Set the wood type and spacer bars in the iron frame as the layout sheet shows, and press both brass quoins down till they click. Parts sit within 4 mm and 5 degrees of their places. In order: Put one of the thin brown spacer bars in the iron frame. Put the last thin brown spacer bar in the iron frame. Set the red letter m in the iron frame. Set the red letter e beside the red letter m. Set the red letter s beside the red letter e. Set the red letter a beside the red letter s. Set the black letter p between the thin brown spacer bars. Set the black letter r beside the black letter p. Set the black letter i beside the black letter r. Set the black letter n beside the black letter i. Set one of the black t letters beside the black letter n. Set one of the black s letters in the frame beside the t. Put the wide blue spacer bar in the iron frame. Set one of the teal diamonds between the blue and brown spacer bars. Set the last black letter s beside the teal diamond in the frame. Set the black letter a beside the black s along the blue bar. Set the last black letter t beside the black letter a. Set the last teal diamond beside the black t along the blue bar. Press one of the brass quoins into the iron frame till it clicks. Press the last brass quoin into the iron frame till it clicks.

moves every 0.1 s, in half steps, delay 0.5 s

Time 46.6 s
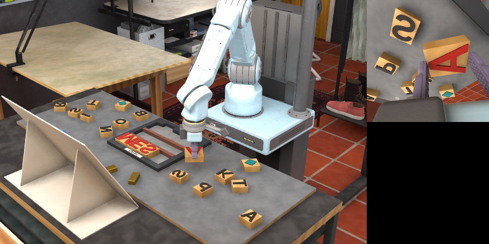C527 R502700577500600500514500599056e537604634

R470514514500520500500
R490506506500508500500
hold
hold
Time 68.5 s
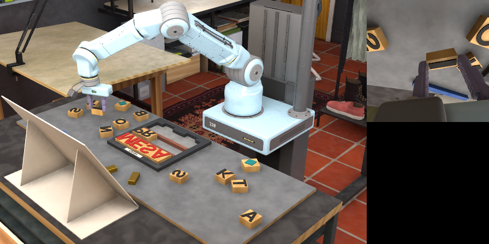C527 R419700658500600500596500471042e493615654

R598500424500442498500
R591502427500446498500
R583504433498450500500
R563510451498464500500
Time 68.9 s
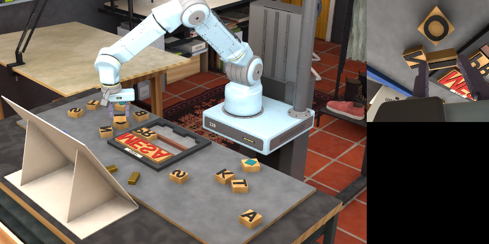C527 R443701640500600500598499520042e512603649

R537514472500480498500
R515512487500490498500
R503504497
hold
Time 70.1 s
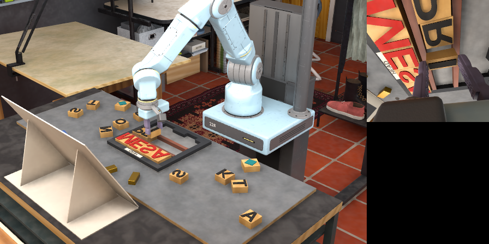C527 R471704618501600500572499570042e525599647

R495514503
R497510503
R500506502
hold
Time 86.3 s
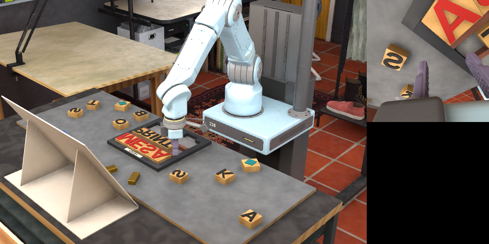C527 R496703579501600500471500596055e530606635

R503504495500494500500
hold
hold
R495512497
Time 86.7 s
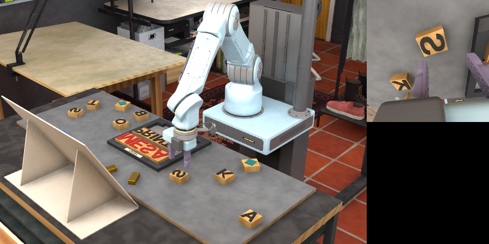C527 R502704566501600500426500567055e529612630

R489526493
R489532493
R494526499500500500460
R498514500500500500460
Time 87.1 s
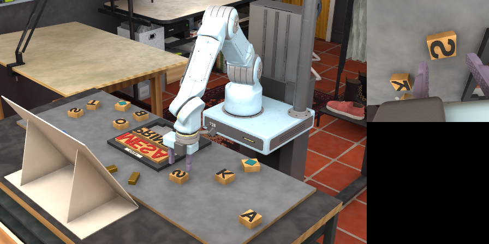C527 R503705564501600500422500563055e529612629

R500504500500500500460
R500500500500500500460
R500500500500500500490
R500500500500500500490
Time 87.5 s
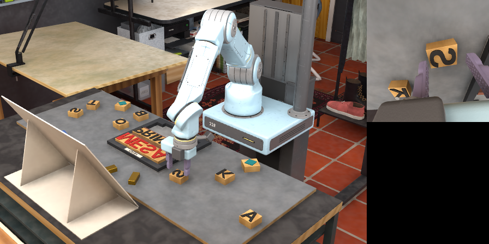C527 R501709563501600500422500563055e527615627

R500498500500500500490
R500486500
R500470502
R498456510500492500500
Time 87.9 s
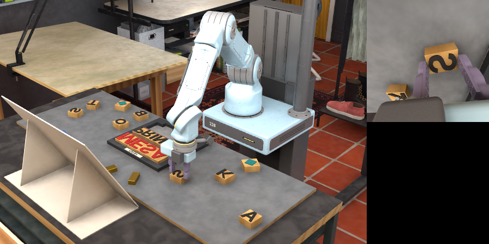C527 R501711563501600500422500563043e527616627

R497452522500480500500
R497466547500456500500
R496480571500432500500
R494492587500418500500
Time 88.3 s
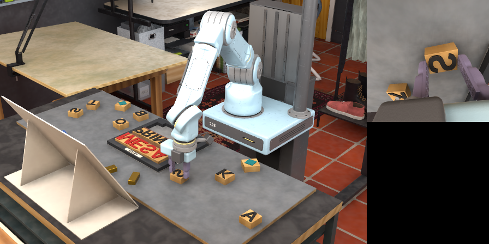C527 R501709563501600500422500563042e527615628

R493498593500412500500
R495500593500412500500
R495500591500412500500
R496502589500416500500
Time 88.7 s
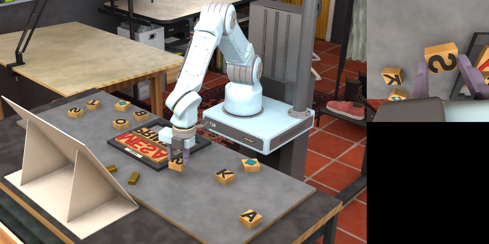C527 R500701571501600500409501542042e525606637

R494504581502424500500
R497510559502444499500
R498514536500466498500
R498512516500484500500
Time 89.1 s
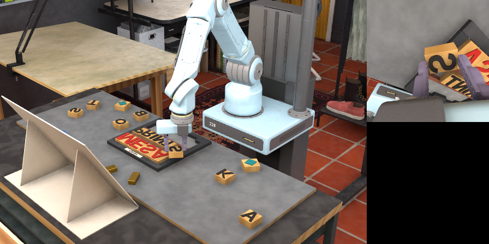C527 R499700588501600500401501486042e521599648

hold
hold
hold
R500502498
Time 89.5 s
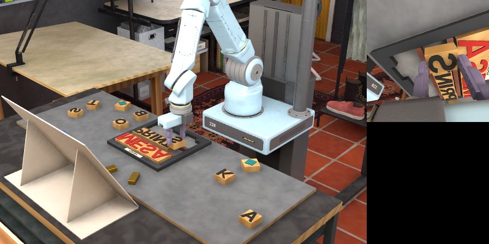C527 R498702606501600500425501433042e517594661

R500508498
R500512498
R500514500
R498510501
R495506503
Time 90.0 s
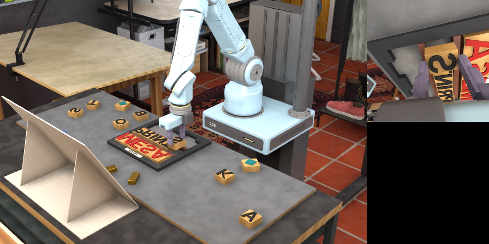C527 R498703607501600500428501430042e516594661

R497508503
R500514502
R500516500
R500514500
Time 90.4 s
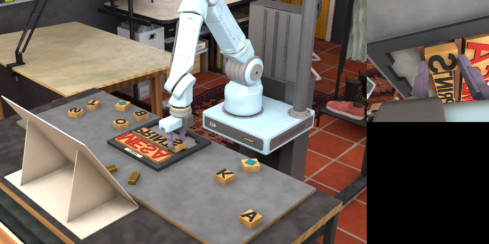C527 R498705607501600500428501430042e516595660

R500512500
R500510500
hold
hold
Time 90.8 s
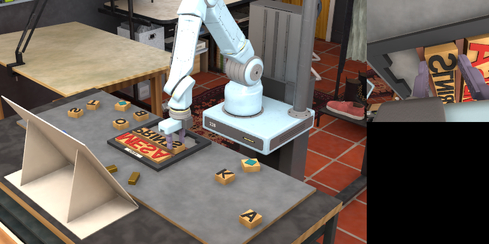C527 R497708607501600500428501430042e514596659

hold
R500500498500498500510
R500500498500498500505
hold
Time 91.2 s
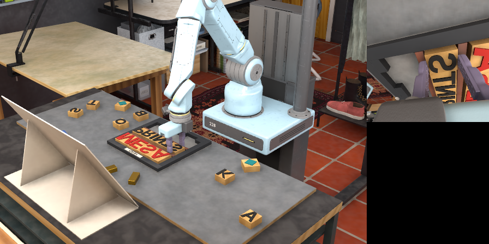C527 R497710607501600500428501430042e514597658

hold
R500494502
R501482502
R491472502500502500500
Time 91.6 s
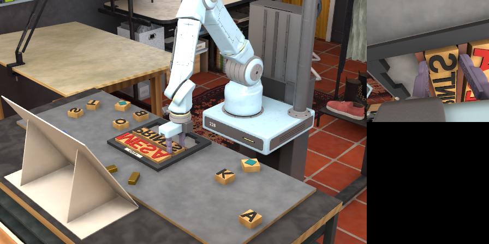C527 R497710607501600500429500430048e514597658

R471468501500504500500
R442474501500506500485
R415486503500506500500
R396496505500508498500
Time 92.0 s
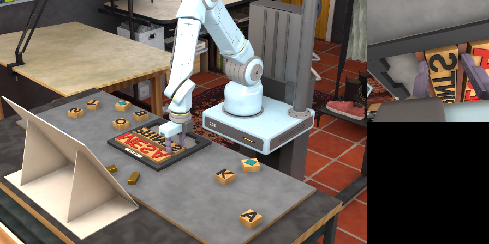C527 R497708608501600500429500430048e514596659

R388500505500510500500
R384500506500510500500
R386502506500510500500
R386502506500510502500
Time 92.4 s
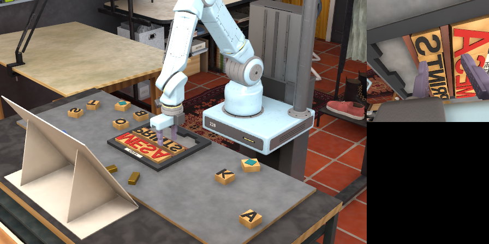C527 R489703608500600500427500432046e513595662

R388500505500510502500
R386500504500510500500
R386502504500510500500
R388500503500510500500
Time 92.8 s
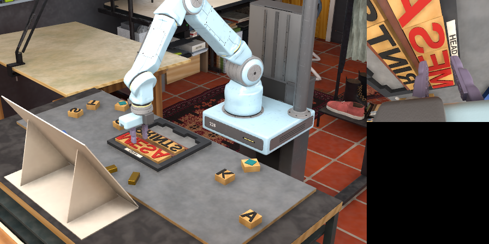C527 R461703609501600500421501438033e499604663

R394500504500510502500
R413502504500508502500
R440500502500506500500
R469500501
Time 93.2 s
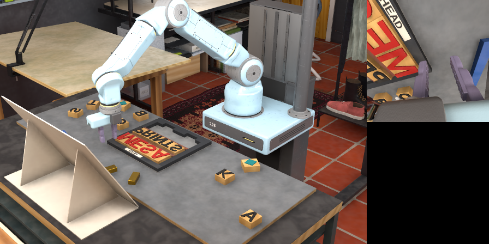C527 R436703610501600500417501444033e487616662

R490500500
R498500500
hold
hold
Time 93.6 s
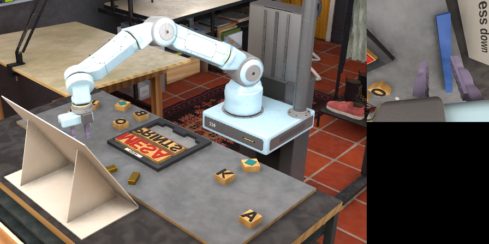C527 R417703610501600500414501450033e478631659

R497514497
R495530497
R493542496
R493542496
R495536497
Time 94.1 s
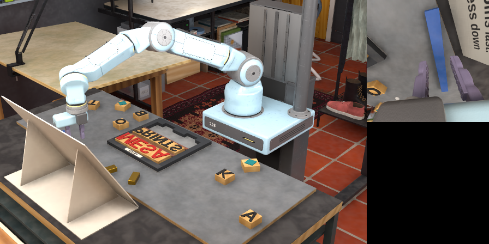C527 R415703610501600500414501450033e477632659

R497526497500500502467
R498512500
R500504500500500500500
hold
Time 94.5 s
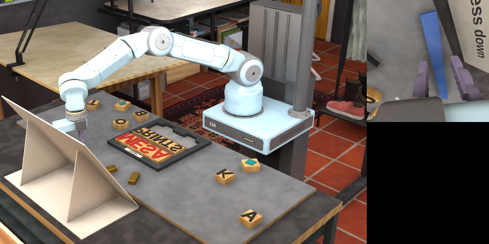C527 R414711609501600500414501450033e475637657

hold
hold
R500498500
R500486500
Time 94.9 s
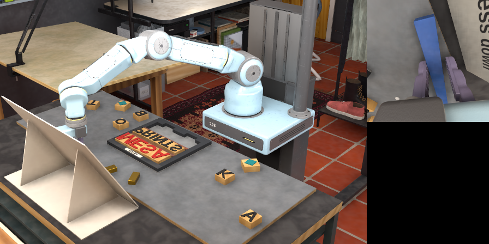C527 R413714609501600499414500450021e475639657

R502470500
R510456502
R523454505500498500500
R549464509500496500500
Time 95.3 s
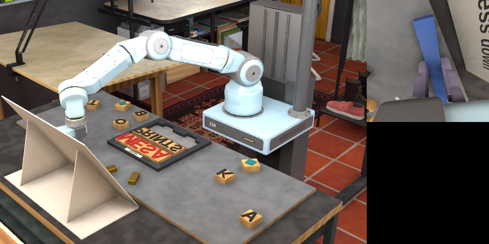C527 R413714609501600500414500450019e475639657

R573480515500494500500
R592490517500492500500
R606496521500492498500
R614498522500490498500
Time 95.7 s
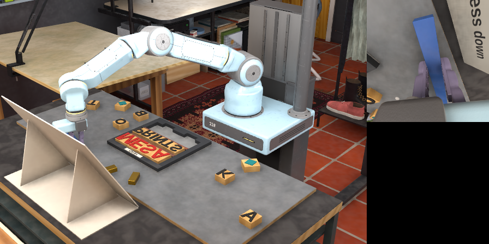C527 R415707609501600499414500450019e476636658

R614500522500490500500
R614500522500490500500
R614498522500492498500
R614500522500492498500
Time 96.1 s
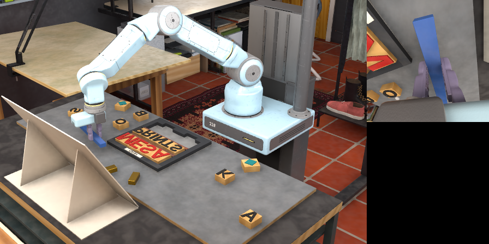C527 R435704614501600499417500445019e487615664

R616500521500490500500
R616498523502490500500
R612498522502492499500
R608504521500492498500
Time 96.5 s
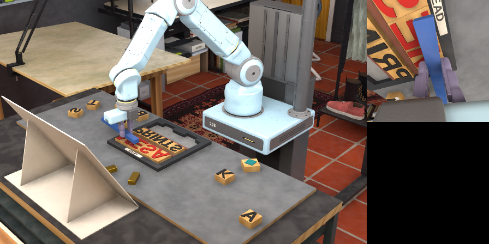C527 R460703619501600499421500439019e499601669

R600508519500492500500
R574514515500494500500
R539522507500496498500
R514520501
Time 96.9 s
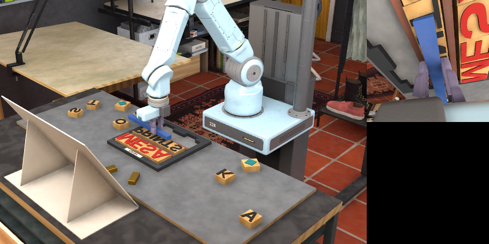C527 R483703623500600500425500434019e510594671

hold
R502500500
hold
hold
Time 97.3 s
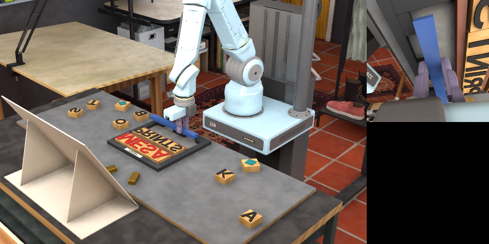C527 R501706627500600500428500430019e520588671

R498504501501500502500
R498508501505500505500
R498514500505500505500
R500516500503500505500
R500512500
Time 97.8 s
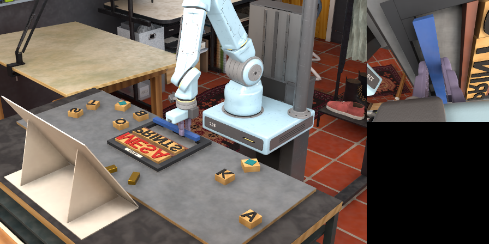C527 R502708627501600500428501430019e519589670

R503506497
R503506497
R502508499499500498500
R501508502497500495500
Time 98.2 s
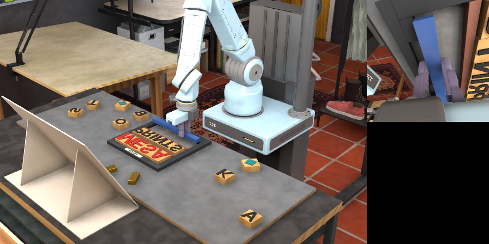C527 R502709627499600502428501430019e520590667

R503508505495500495500
R503506505
R501504502
R501504502
